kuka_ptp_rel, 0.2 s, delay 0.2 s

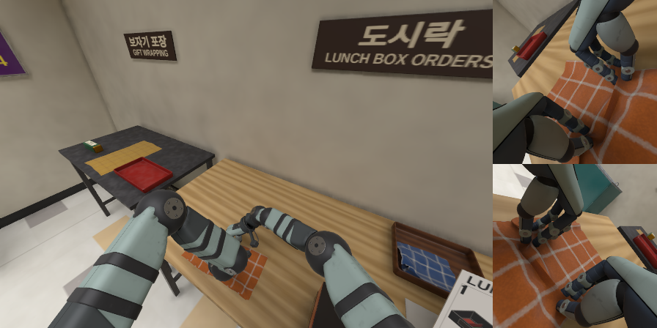R joints 85 -8 44 39 9 -40 -84, 560 87 13, -10 3 -100, 15 99 1, 5, tips 14 29 104, 20 42 106, 4 52 104, -11 41 102. L joints 105 -2 37 104 64 22 62, 478 131 13, 7 -7 -99, -71 -71 0, 9, tips 13 -29 105, 18 -41 105, 3 -60 104, -11 -41 102. Torso joints 745. Base. Camera 141 5 698, 83 6 -55, 7 -100 0

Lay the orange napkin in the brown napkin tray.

R: PTP_REL {A1 2.80, A2 1.43, A3 0.71, A4 4.28, A5 0.44, A6 1.29, A7 0.68}
R: GRIP(0.0)
R: SET_thumb({thumb_x -0.3, thumb_y 1.2, thumb_z -0.3})
R: SET_index({index_x -0.5, index_y -1.0, index_z -0.3})
R: SET_middle({middle_x 0.0, middle_y -0.9, middle_z -0.3})
L: PTP_REL {A1 2.17, A2 0.49, A3 0.90, A4 1.99, A5 0.80, A6 -0.94, A7 0.54}
L: GRIP(0.0)
